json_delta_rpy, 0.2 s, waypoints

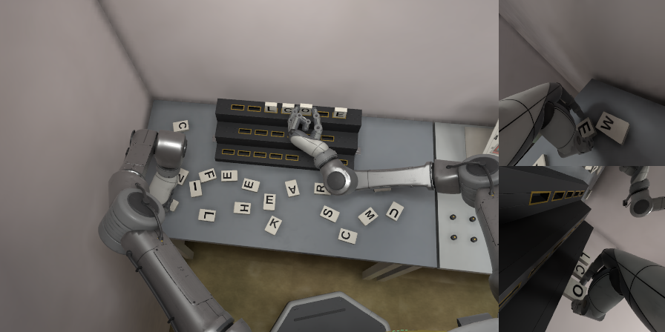R 736 -21 1013, 95 -32 1, 32 95 2, 16, tips 15 28 134, 16 73 135, 7 49 68, -11 47 60. L 602 440 875, -1 0 -100, 79 -61 -1, 25, tips 14 -22 134, 16 -80 136, 7 -47 80, -11 -44 71. Base. Camera 198 185 2088, 35 -1 -94, -19 -98 -6

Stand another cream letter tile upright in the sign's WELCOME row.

{"right": {"position": {"x": 0.5, "y": -0.4, "z": -3.8}, "rotation": {"roll": 0.6, "pitch": 1.3, "yaw": 0.0}, "grip": 0.01, "thumb": {"thumb_x": -1.0, "thumb_y": 19.0, "thumb_z": -5.0}, "index": {"index_x": 2.7, "index_y": -18.6, "index_z": -4.9}, "middle": {"middle_x": 0.0, "middle_y": -0.8, "middle_z": 0.2}, "ring": {"ring_x": 0.0, "ring_y": 0.1, "ring_z": 0.0}}, "left": {"position": {"x": 1.4, "y": 0.4, "z": -6.9}, "rotation": {"roll": 0.1, "pitch": -0.2, "yaw": -0.1}, "thumb": {"thumb_x": -0.4, "thumb_y": 0.2, "thumb_z": 0.0}, "index": {"index_x": 0.0, "index_y": 0.1, "index_z": -0.4}, "middle": {"middle_x": 0.0, "middle_y": 0.0, "middle_z": -0.4}, "ring": {"ring_x": 0.0, "ring_y": 0.0, "ring_z": 0.1}}}
